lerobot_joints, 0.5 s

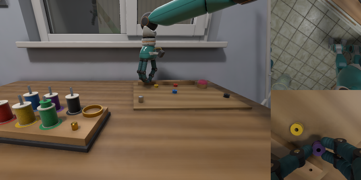R joints 99 75 -81 71 97 -79 -79, 595 -408 53, 0 -2 -100, -13 99 -2, 11, tips 0 -13 145, 12 15 147, -12 15 147. L joints 29 142 20 77 -40 115 -74, 369 379 480, 0 0 -100, 0 -100 0, 126, tips 0 75 145, 12 -74 147, -12 -74 147. Torso joints 389. Base. Head -34 20. Camera 174 -52 195, 78 -53 -34, -56 -83 0
{"right_j1.pos": 99.3, "right_j2.pos": 74.5, "right_j3.pos": -80.5, "right_j4.pos": 71.2, "right_j5.pos": 97.1, "right_j6.pos": -78.9, "right_j7.pos": -78.8, "right_grip.pos": 9, "right_thumb_x.pos": 0.0, "right_thumb_y.pos": -13.1, "right_thumb_z.pos": 145.1, "right_index_x.pos": 11.5, "right_index_y.pos": 15.3, "right_index_z.pos": 146.5, "right_middle_x.pos": -11.5, "right_middle_y.pos": 15.2, "right_middle_z.pos": 146.5, "left_j1.pos": 28.8, "left_j2.pos": 142.4, "left_j3.pos": 20.4, "left_j4.pos": 77.4, "left_j5.pos": -39.7, "left_j6.pos": 114.6, "left_j7.pos": -73.8, "left_grip.pos": 100, "left_thumb_x.pos": 0.0, "left_thumb_y.pos": 75.1, "left_thumb_z.pos": 145.4, "left_index_x.pos": 11.5, "left_index_y.pos": -74.1, "left_index_z.pos": 146.5, "left_middle_x.pos": -11.5, "left_middle_y.pos": -74.1, "left_middle_z.pos": 146.5, "t1.pos": 389.2, "forward.pos": 0.0, "left.pos": 0.0, "turn_left.pos": 0.0, "pan.pos": -34.0, "tilt.pos": 19.9}

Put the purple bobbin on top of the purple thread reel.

{"right_j1.pos": 105.6, "right_j2.pos": 71.0, "right_j3.pos": -79.1, "right_j4.pos": 84.0, "right_j5.pos": 96.1, "right_j6.pos": -83.8, "right_j7.pos": -55.3, "right_grip.pos": 0, "right_thumb_x.pos": 0.0, "right_thumb_y.pos": -3.6, "right_thumb_z.pos": 141.2, "right_index_x.pos": 11.5, "right_index_y.pos": 8.0, "right_index_z.pos": 144.2, "right_middle_x.pos": -11.5, "right_middle_y.pos": 7.8, "right_middle_z.pos": 144.2, "left_j1.pos": 28.7, "left_j2.pos": 142.3, "left_j3.pos": 20.4, "left_j4.pos": 77.7, "left_j5.pos": -39.8, "left_j6.pos": 114.4, "left_j7.pos": -73.8, "left_grip.pos": 100, "left_thumb_x.pos": 0.0, "left_thumb_y.pos": 75.2, "left_thumb_z.pos": 145.4, "left_index_x.pos": 11.5, "left_index_y.pos": -74.1, "left_index_z.pos": 146.5, "left_middle_x.pos": -11.5, "left_middle_y.pos": -74.1, "left_middle_z.pos": 146.5, "t1.pos": 390.3, "forward.pos": 0.0, "left.pos": 0.0, "turn_left.pos": 0.0, "pan.pos": -33.9, "tilt.pos": 19.9}
